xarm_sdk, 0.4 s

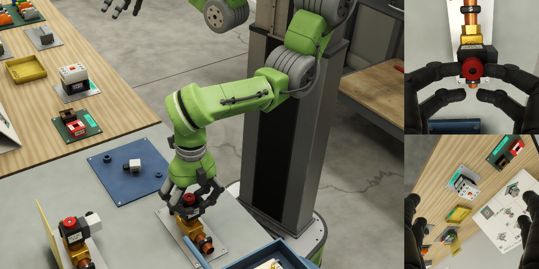R 196 -421 271, 46 -22 -86, 84 44 33, 126, tips 18 -74 147, 18 74 147, -18 74 147, -18 -74 147. L 510 174 100, -1 0 -100, -95 32 1, 22, tips 18 20 130, 18 -18 131, -18 -14 130, -18 14 130. Base. Camera 1005 664 830, -58 -54 -61, -68 73 0
right.set_servo_cartesian([196.0, -421.0, 271.4, 158.7, 22.5, 109.0])
right.set_gripper_position(850)
right.move_thumb(18.4, -73.9, 146.7)
right.move_index(18.4, 73.7, 146.7)
right.move_middle(-18.4, 73.7, 146.7)
right.move_ring(-18.4, -73.7, 146.7)
left.set_servo_cartesian([510.3, 173.9, 99.7, 179.6, 0.0, -108.6])
left.set_gripper_position(147)
left.move_thumb(18.0, 19.7, 130.3)
left.move_index(18.4, -18.2, 130.6)
left.move_middle(-18.4, -14.2, 129.8)
left.move_ring(-18.4, 14.0, 129.8)
base.move(0.0, 0.0, 0.0)

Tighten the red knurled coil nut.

right.set_servo_cartesian([195.8, -421.2, 271.4, 158.7, 22.5, 109.0])
right.move_index(18.4, 73.6, 146.7)
right.move_middle(-18.4, 73.6, 146.7)
right.move_ring(-18.4, -73.6, 146.7)
left.set_servo_cartesian([521.1, 162.9, 100.5, 180.1, -0.1, -161.4])
left.set_gripper_position(25)
left.move_thumb(18.0, 11.4, 127.1)
left.move_index(18.4, -6.6, 126.0)
left.move_middle(-18.4, -6.2, 125.9)
left.move_ring(-18.4, 5.8, 125.9)
base.move(-0.1, 0.1, 0.0)
